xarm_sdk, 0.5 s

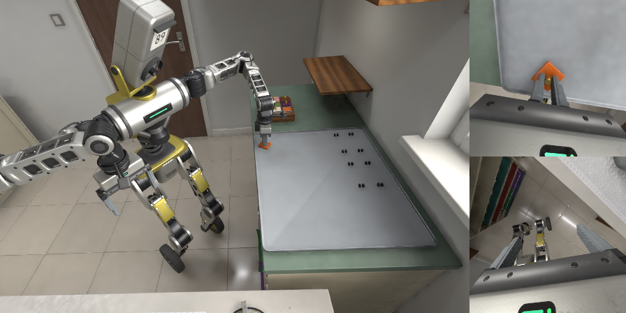R 319 -244 243, 0 0 -100, 0 -100 0, 110. L 304 373 25, 0 -1 -100, 66 -75 0, 14. Base. Camera 839 -335 753, -54 51 -67, 74 67 -8
right.set_servo_cartesian([319.3, -244.5, 242.5, -180.0, 0.0, 0.0])
right.set_gripper_position(850)
left.set_servo_cartesian([303.6, 373.3, 25.2, 179.9, 0.4, 41.1])
left.set_gripper_position(108)
base.move(0.0, 0.0, 0.0)

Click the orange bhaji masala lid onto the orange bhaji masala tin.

left.set_servo_cartesian([303.1, 374.4, 56.2, 179.9, 0.4, 41.1])
left.set_gripper_position(0)
base.move(0.2, 0.0, 0.0)
